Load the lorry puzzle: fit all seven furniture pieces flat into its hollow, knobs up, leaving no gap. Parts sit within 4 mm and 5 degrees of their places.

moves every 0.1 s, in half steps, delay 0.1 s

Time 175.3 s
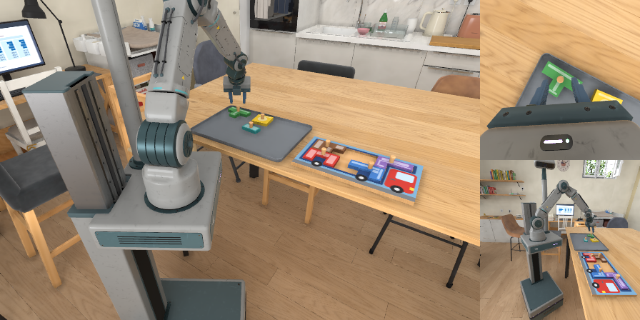C534 R497624547502590543600500496045e465515460

hold
hold
hold
R501506502
R502514504
R501522508
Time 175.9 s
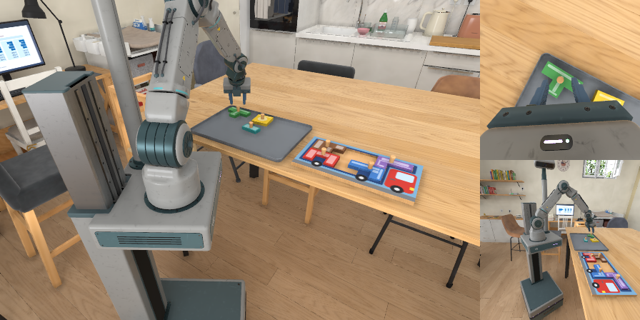C534 R497625547502590543600500496045e466516461

R502528510500500500495
R502530510
R501530508500500500490
R500520504
R501512502
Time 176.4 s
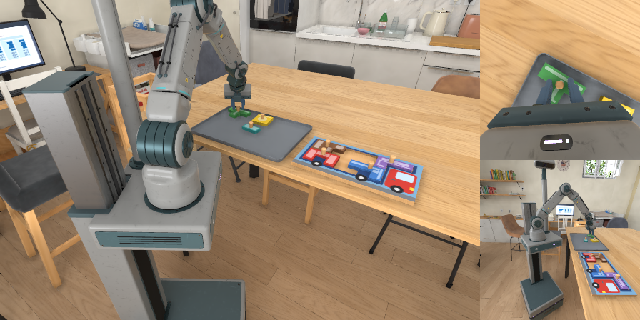C534 R498633549502590543600500496030e469520465

hold
hold
hold
R499498498500500500478
hold
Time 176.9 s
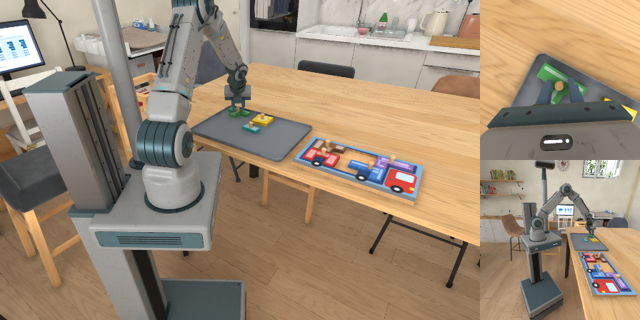C534 R498633549502590543600500496016e469520465

R500500500
hold
R500496500
R500488500
R500472500
R499456498
R499454498
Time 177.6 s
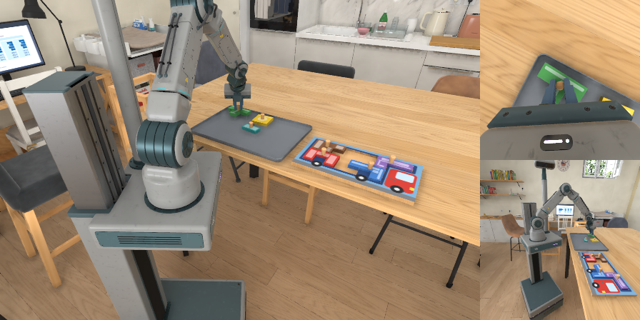C534 R498629550502590543600500496015e467518463

R500460500
R500476500
hold
R499498498
hold
